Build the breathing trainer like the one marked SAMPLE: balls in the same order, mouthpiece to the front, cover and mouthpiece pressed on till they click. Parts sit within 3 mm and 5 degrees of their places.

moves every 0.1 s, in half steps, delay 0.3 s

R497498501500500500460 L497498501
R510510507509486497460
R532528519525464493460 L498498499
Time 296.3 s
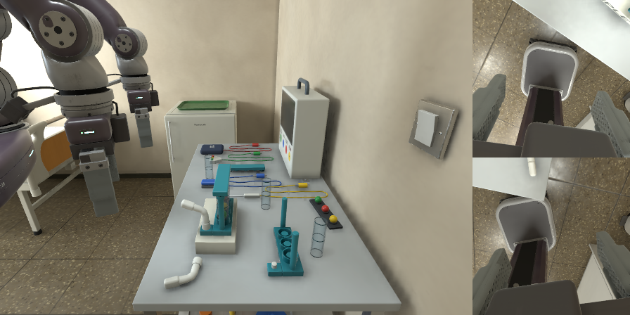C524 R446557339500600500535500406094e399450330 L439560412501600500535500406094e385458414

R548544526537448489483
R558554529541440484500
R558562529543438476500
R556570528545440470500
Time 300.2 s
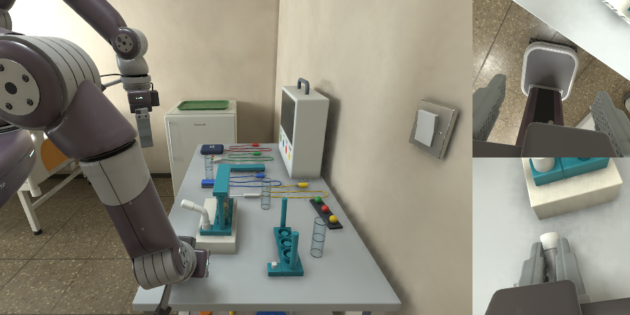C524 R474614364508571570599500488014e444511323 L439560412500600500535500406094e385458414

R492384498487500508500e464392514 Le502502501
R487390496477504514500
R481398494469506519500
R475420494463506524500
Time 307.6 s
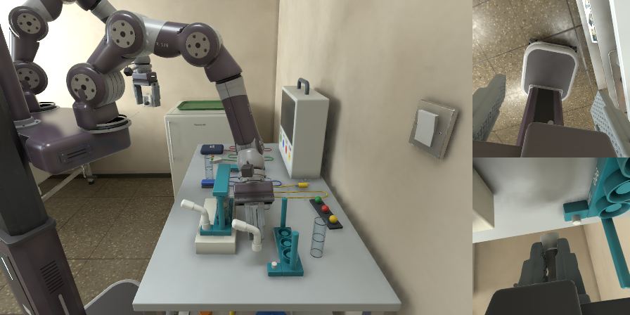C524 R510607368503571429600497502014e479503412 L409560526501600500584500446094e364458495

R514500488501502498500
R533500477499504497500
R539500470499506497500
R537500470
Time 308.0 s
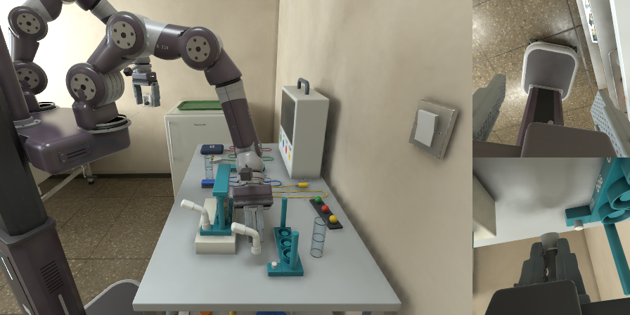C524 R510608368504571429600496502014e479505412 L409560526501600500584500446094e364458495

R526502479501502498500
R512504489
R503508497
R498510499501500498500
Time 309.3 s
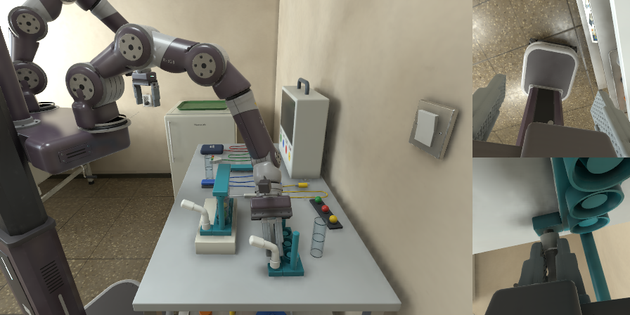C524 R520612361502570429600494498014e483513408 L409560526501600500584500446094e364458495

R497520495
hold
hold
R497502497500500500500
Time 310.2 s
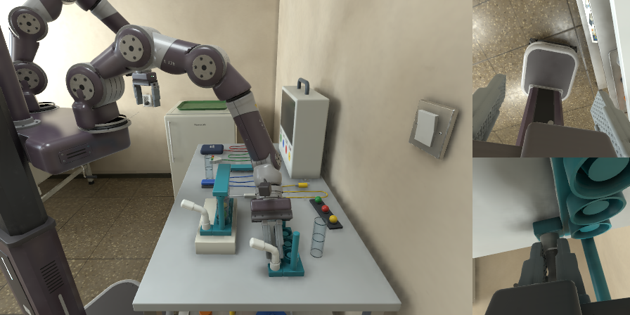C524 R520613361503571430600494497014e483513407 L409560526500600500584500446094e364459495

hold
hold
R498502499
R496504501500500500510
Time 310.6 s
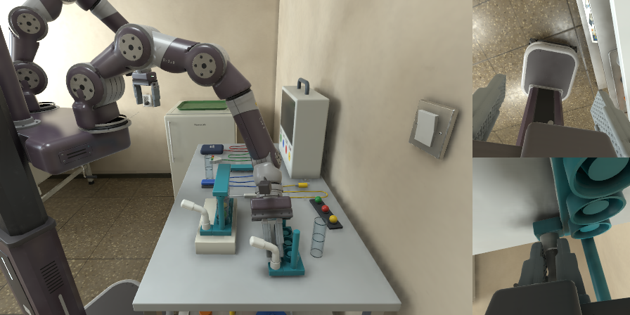C524 R520612361503571429600494497014e483513408 L409560526501600500584500446094e364458495

R496502501
R497498501
R497488510
R497476522
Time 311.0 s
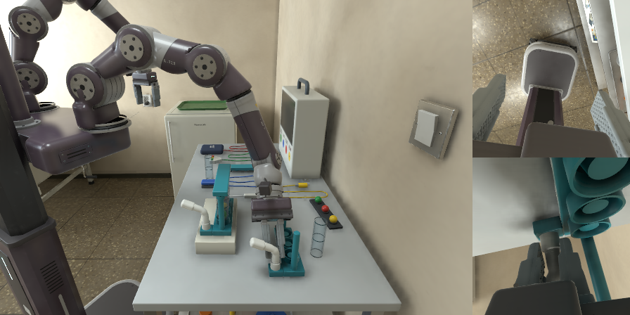C524 R520613361502571429600494497024e483513408 L409560526500600500584500446094e364458495

R496470526
R496466524
R496446518502500501500
R496422511506500502500
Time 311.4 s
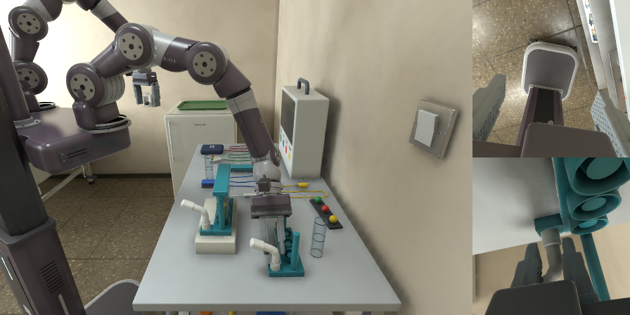C524 R520611363503571429600494498024e483511409 L409560526500600500584500446094e364458495

R492398518512498502500
R483384532516498503526
R472390556518500504500
R464404579520500502500
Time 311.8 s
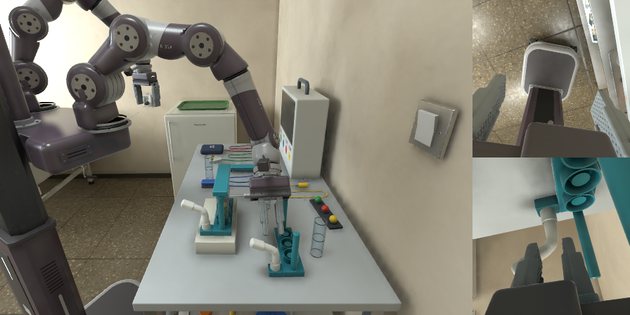C524 R519600368503572431600494498024e480500412 L409560526500600500584500446094e364458495

R458428598522498503500
R452452611522498505500
R447478620522498505500
R444496623522498505500
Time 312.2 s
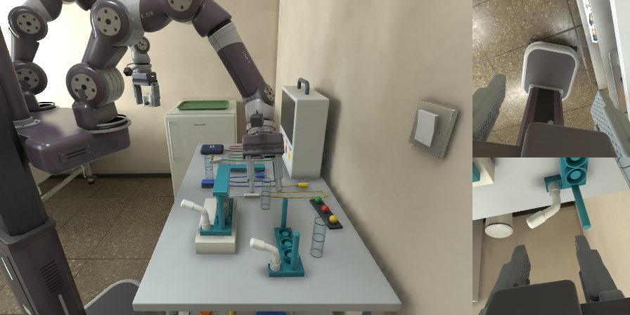C524 R514577380503580441600496499050e469477416 L409560526500600500584500446094e364458495

R444506623520498504500
R444510623520498502500
R443512625520498502500
R441512624520498504500
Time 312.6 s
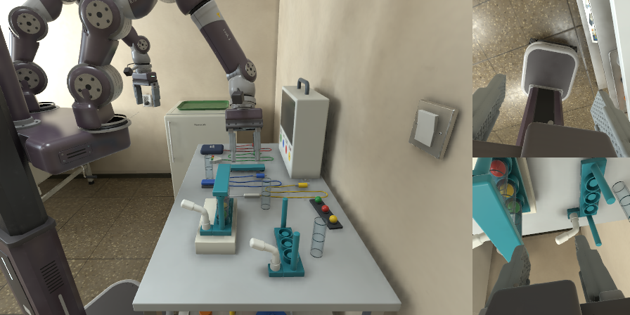C524 R503571405503589454600498501050e459467426 L409560526500600500584500446094e364458495

R443512625522498503500
R443512625522498503500
R444512623522498503500
R446516623522498503500
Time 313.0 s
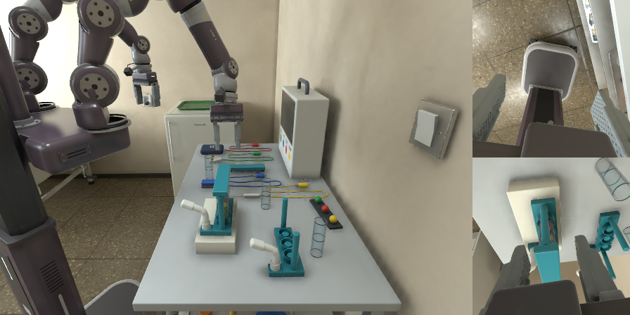C524 R492574432502594466600499503050e452464437 L409560526500600500584500446094e365458495

R448536616524496504500
R454558603528496503500
R472570569527498502500
R486572531523498501500
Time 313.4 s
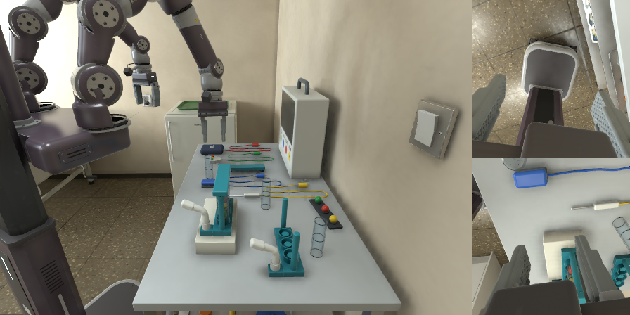C524 R480577459501598480600500505050e447464447 L409560526500600500584500446094e364458494

R495546509516498501500
hold
hold
hold
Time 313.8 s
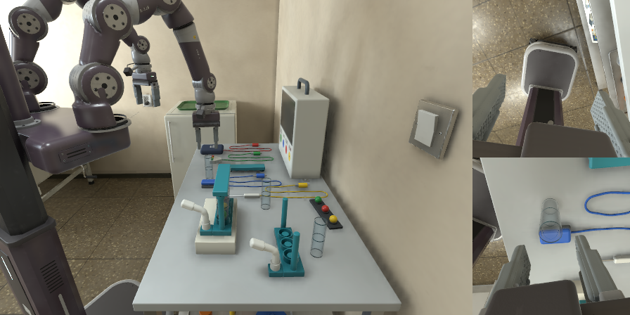C524 R473591475500600497600500508050e450472455 L409560526501600500584500446094e364458494

R497500501
hold
R498516499
R499546502501500498500
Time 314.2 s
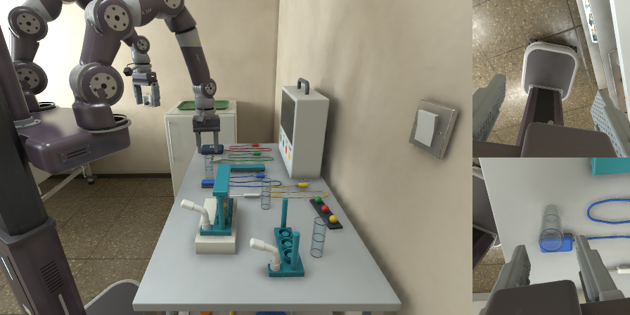C524 R473593475500600500600500508050e451473455 L409560526501600500584500446094e364458494

R499558504
R497546501
R498526499
R498508499
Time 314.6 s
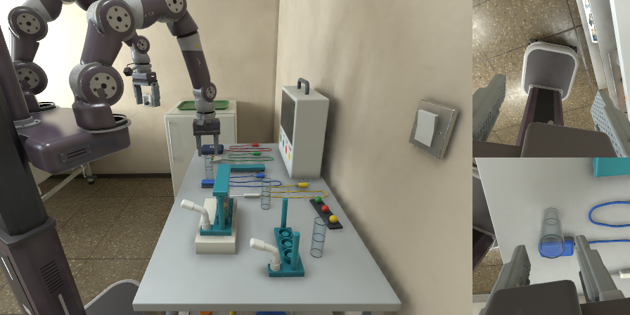C524 R473598475500600500600500508050e453477457 L409560526501600500584500446094e364458494

hold
hold
R498498499500500500475
R498500499
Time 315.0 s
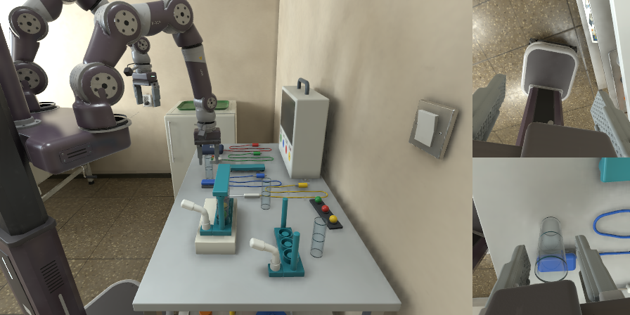C524 R474605476500600500600500508050e456483459 L409560526501600500584500446094e364458494

hold
hold
hold
hold
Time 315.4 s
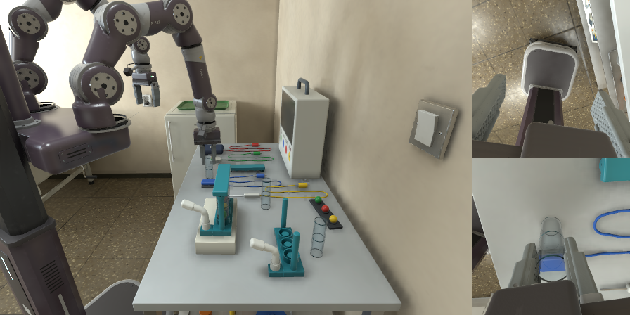C524 R473605476500600500600500508029e456483459 L409560526501600500584500446094e364458494

R498466499
R501430498
R511404487500502500500
R524396470498504499500
R551414447
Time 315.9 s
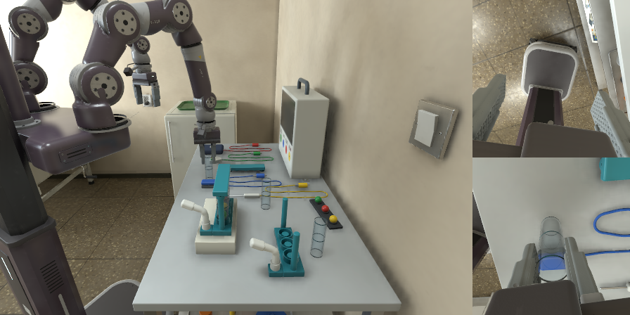C524 R473603476500600500600500508029e454481458 L409560526500600500584500446094e364458494

R572442424499504502500
R585464412
R589476407498502499500
R585480403
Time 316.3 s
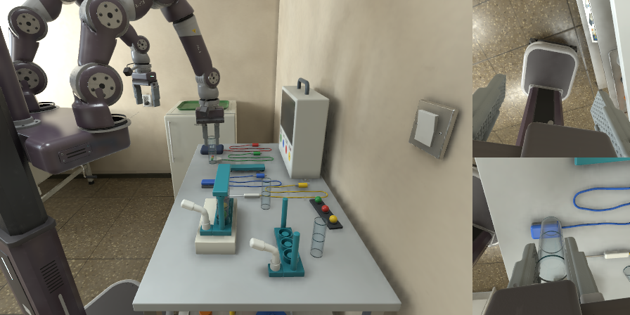C524 R479583469501600500600499507029e449467447 L408560526501600500584500446094e364458494

R580478400499502497500
R573476395499504497500
R566478391
R557478386498502499500
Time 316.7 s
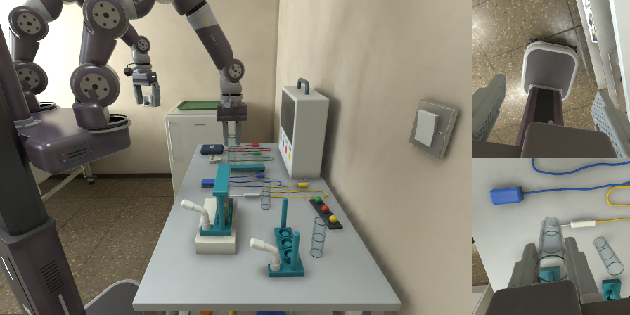C524 R498577450499600501600501505029e457466435 L409560526501600500584500446094e364458495

R549476381498504499500
R535476377
R526478374499504497500
R520494372
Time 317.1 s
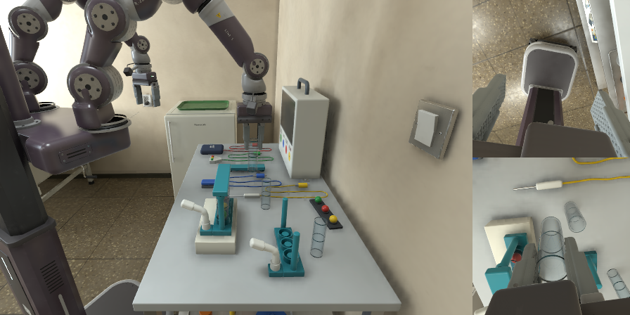C524 R513572427499600501600501503029e463468423 L409560526501600500584500446094e364458494

R516520379498504499500
R512560403
R507592433496502499500
R501596465496502499500
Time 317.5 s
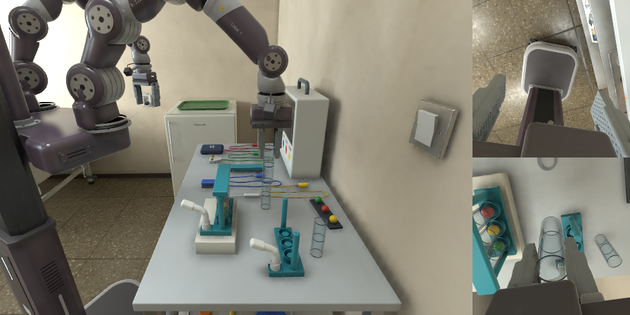C524 R520569401500600501600500500029e465471409 L409560526501600500584500446094e364458495

R498578487499502497500
R497544497499502497500
R496514499
hold
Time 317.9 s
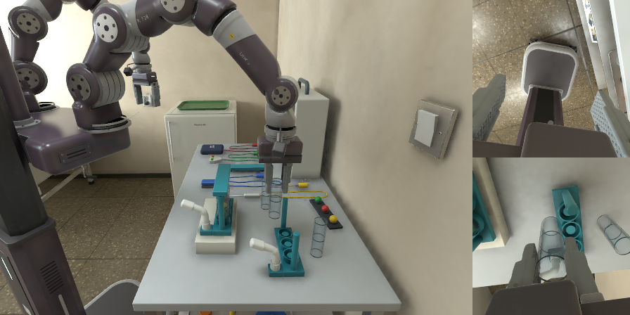C524 R523586385499600500600501498029e473483400 L409560526501600500584500446094e364458495

hold
R525506502
R547514503
R537518501
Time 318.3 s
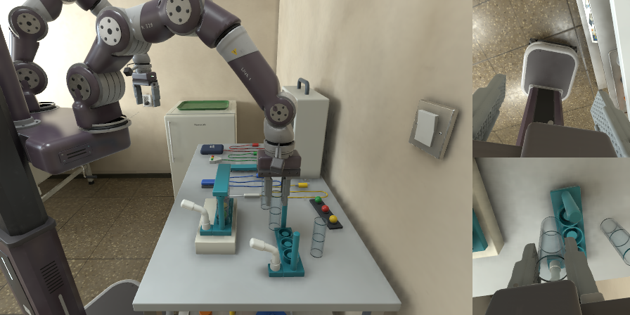C524 R523592385500600500600500498029e474487399 L409560526501600500584500446094e364458495

R516518501
R502516501
R496516501
R496518499
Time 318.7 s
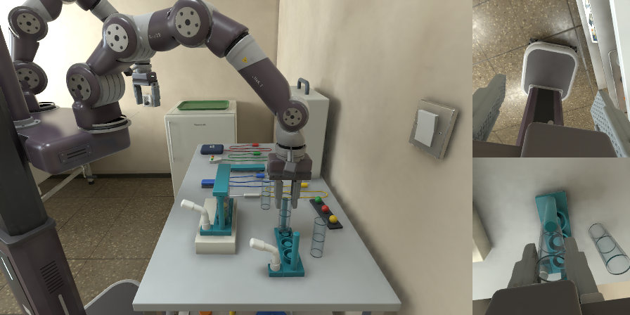C524 R529595385499600500600501498029e478493400 L409560526501600500584500446094e364458495

R498518499
R498512499
hold
hold
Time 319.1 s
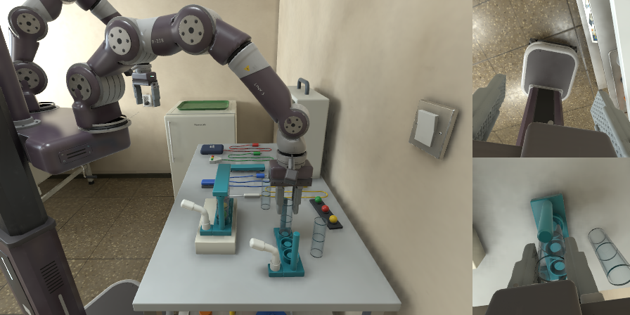C524 R530599386500600500600500498029e480496399 L409560526501600500584500446094e364458495

R498500499500500500511
hold
hold
hold
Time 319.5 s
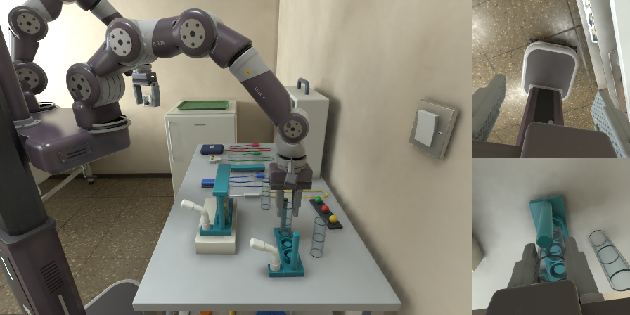C524 R530601386500600500600500498029e480497399 L409560526501600500584500446094e364458495

R496480501
R496452501
R495436515500498500510
R491434541500496500500
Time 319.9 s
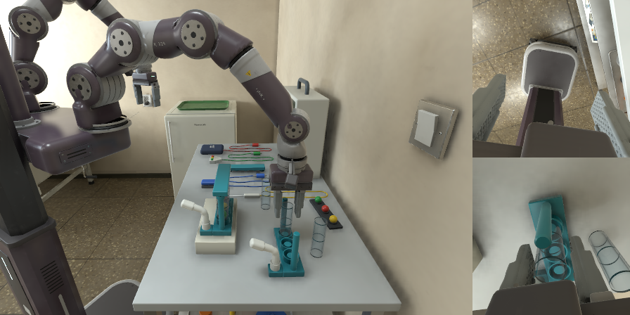C524 R530601385500600500600500498040e480498399 L409560526500600500584500446094e364458495

R485456573500494500500
R481492599500492500500
R479516611502490501500
R479522613502492501500
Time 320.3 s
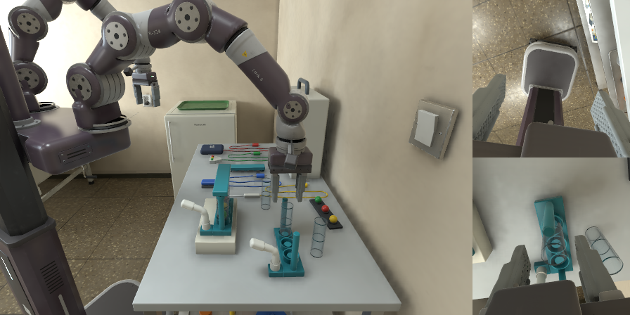C524 R529590390500600500600500499050e477489403 L409560526500600500584500446094e364458495

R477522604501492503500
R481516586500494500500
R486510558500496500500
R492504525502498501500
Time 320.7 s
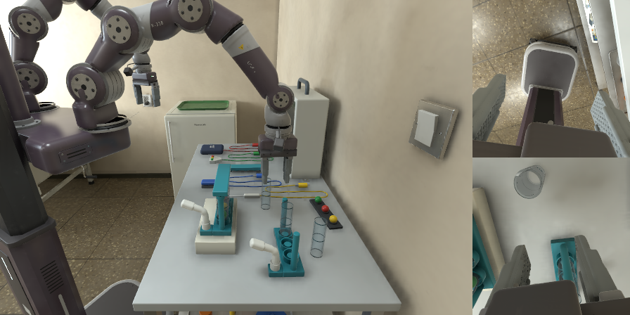C524 R526591413500600500600500505050e476485415 L409560526500600500584500446094e364458495

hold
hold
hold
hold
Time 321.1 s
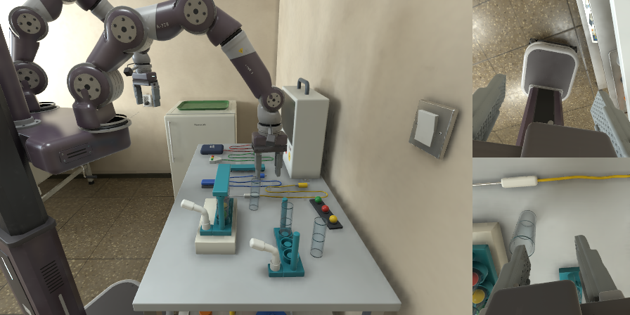C524 R523594426500600499600500508050e476486423 L409560526501600500584500446094e364458494

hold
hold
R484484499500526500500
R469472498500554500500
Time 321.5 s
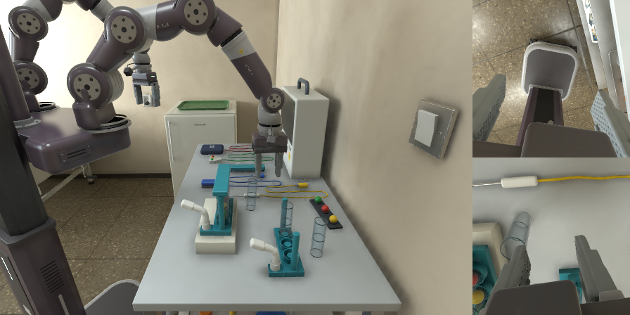C524 R523594426500600500600500508050e476486423 L409560526501600500584500446094e364458495

R454476498500572500500
R449492496500578500500
R454510498500574500500
R465522499500560500500
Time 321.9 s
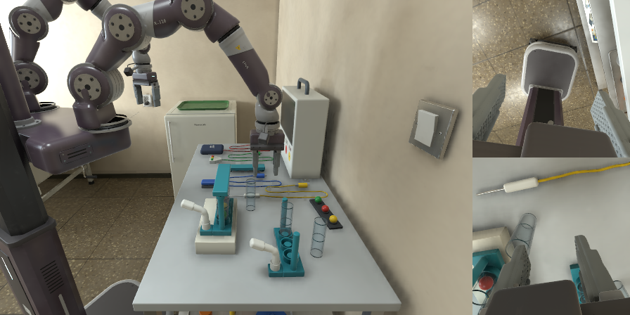C524 R520591425500600500599500489050e474482423 L409560526500600500584500446094e364458495

R480516498500534500500
R492506499499512502500
R496498499
hold
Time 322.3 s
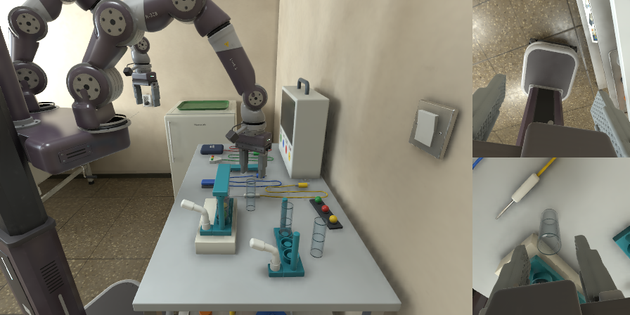C524 R511593425501600500580500440050e471479422 L409560526501600500584500446094e364458495

hold
hold
R498528499501500498500
R498556499
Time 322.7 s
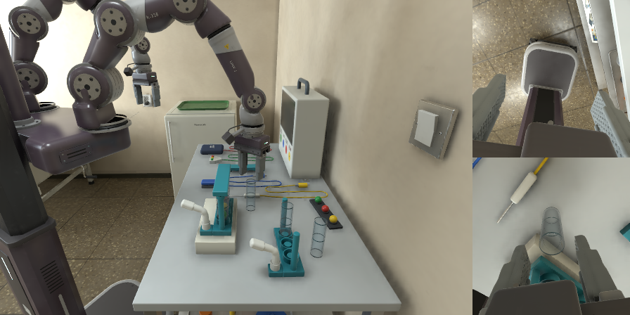C524 R510594425500600500576500435050e471480422 L409560526501600500584500446094e364458495

R498554499
R498534499
R496514499
hold
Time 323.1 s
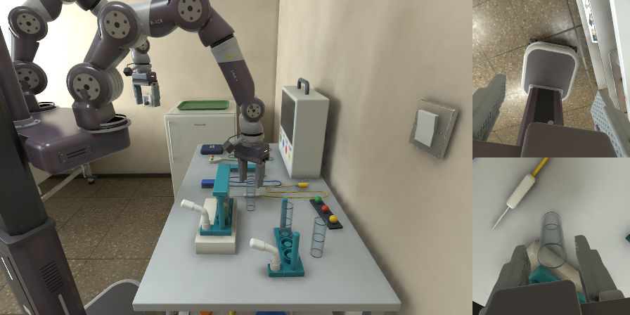C524 R510602425500600500576500435050e473484422 L409560526501600500584500446094e364458495

hold
R498498499500500500476
hold
hold
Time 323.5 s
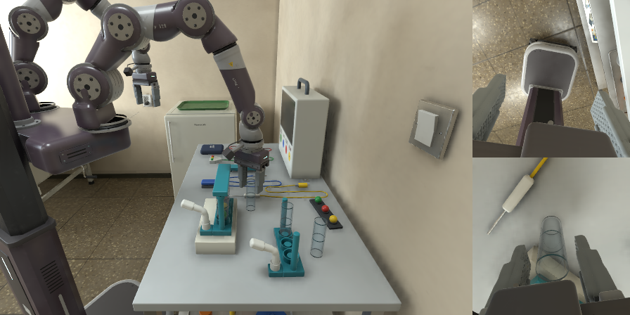C524 R510605425500600500576500435050e475488422 L409560526501600500584500446094e364458495

hold
hold
R498498499500500500496
hold
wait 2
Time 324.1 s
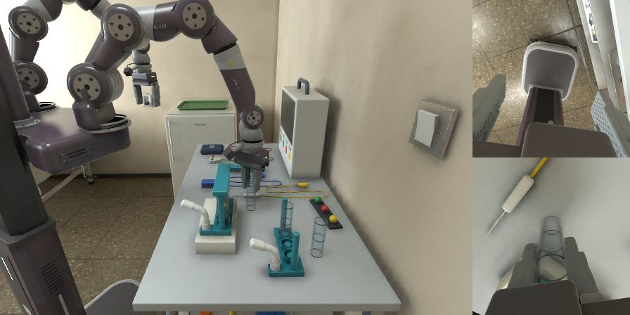C524 R510605425500600500576500435029e475488422 L409560526501600500584500446094e364458495

R498468499499496497500
R499436497499492497500
R499408491500488500500
R501396477501482503500
R510402451501476503500
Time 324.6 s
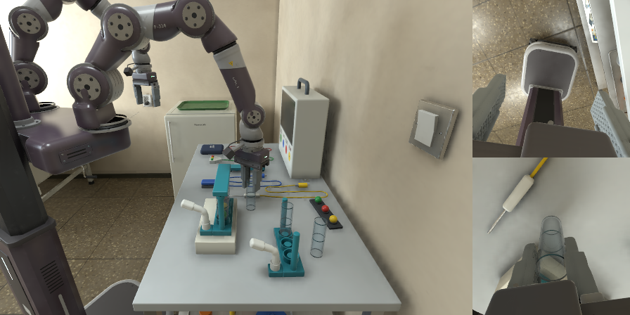C524 R511603425501600500577499436029e474486423 L409560526500600500584500446094e364458495

R516416423499472502500
R522430404500470500500
R525442397500470500500
R522452392498470499500
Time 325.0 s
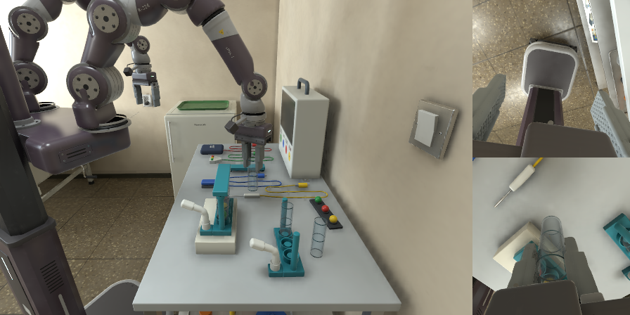C524 R512582419501600500585500447029e466473419 L409560526501600500584500446094e364458495

R521466389498468499500
R521498393498466499500
R521534402498466499500
R514574429498470499500
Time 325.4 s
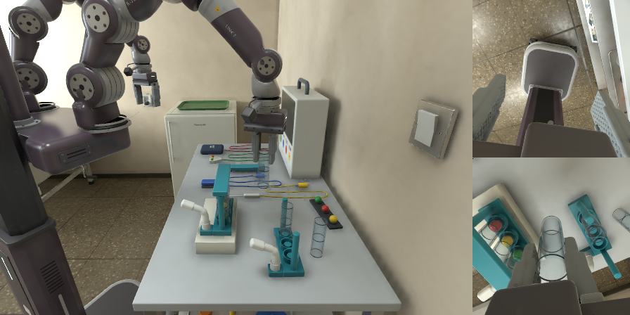C524 R517570398500600501594500467029e463470408 L409560526501600500584500446094e364458495

R507598458498478499500
R499596483498486499500
R497576497499492497500
R496542501
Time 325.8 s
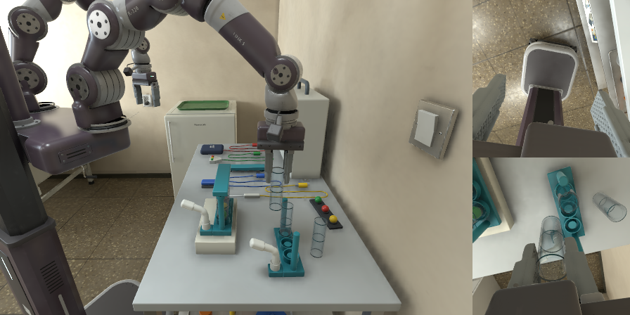C524 R522576378499600501600501491029e469479397 L409560526501600500584500446094e364458495

hold
hold
hold
hold
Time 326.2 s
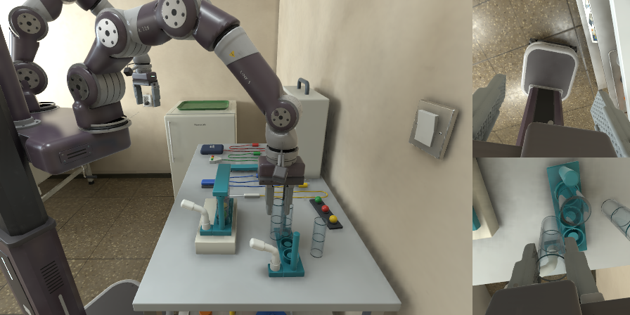C524 R522592376500600500600500498029e474489394 L409560526501600500584500446094e364458495

hold
R499498502
hold
hold
hold
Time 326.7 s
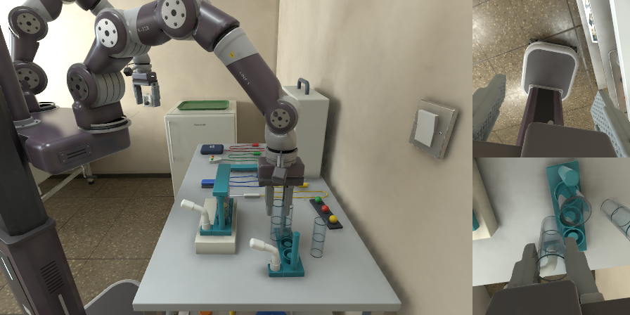C524 R522593376500600500600500498029e474489394 L409560526501600500584500446094e364458495

R523504499
R545512498
R537516497
R518516497
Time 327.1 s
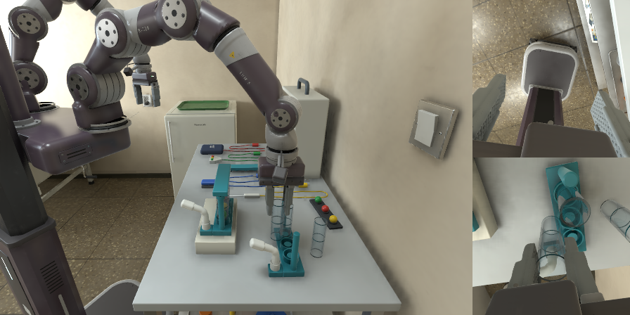C524 R523593376500600500600500498029e474489394 L409560526501600500584500446094e364458495

R503516499
R496516501
R496518501
R498518499
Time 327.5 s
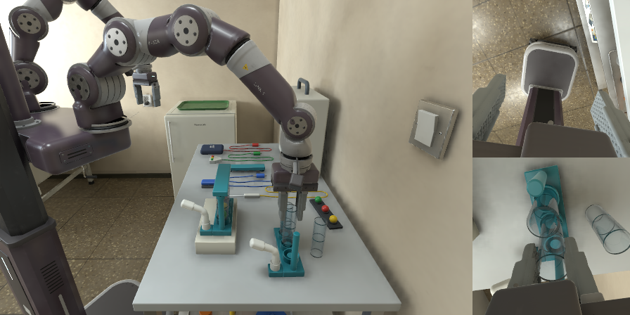C524 R530597376500600500600500498029e478496394 L409560526500600500584500446094e364458495

R498512499
hold
hold
R498500499500500500511
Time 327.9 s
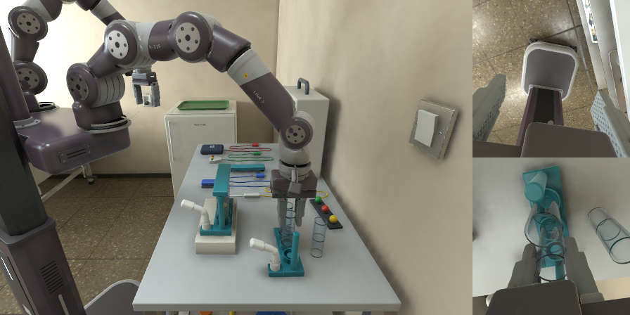C524 R530601376500600500600500498029e479499394 L409560526501600500584500446094e364458495

hold
hold
hold
R496480501
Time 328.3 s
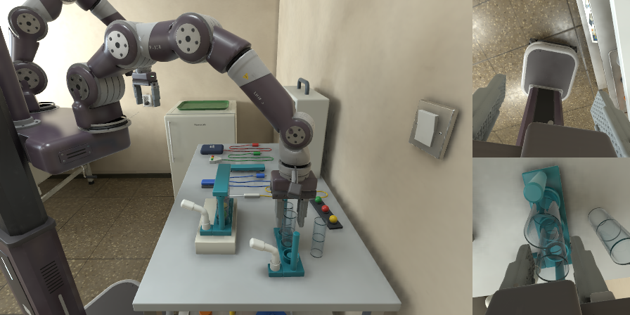C524 R530601376500600500600500498040e479500394 L409560526501600500584500446094e364458495

R496450501
R516436497495484496510
R545444491487454494500
R571458487480432491500
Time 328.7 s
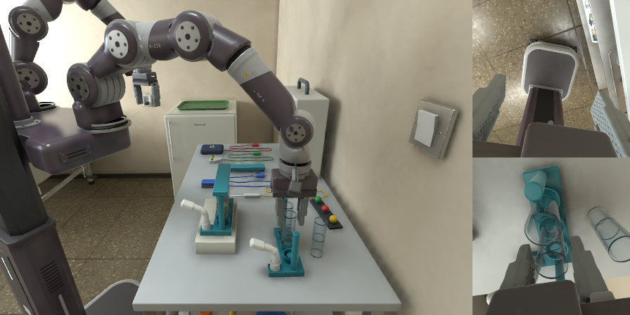C524 R530598376500600500600500498040e479499394 L409560526500600500584500446094e364458495

R582474486475422494500
R568500490477436495500
R538536493487462496500
R514542496494484498500
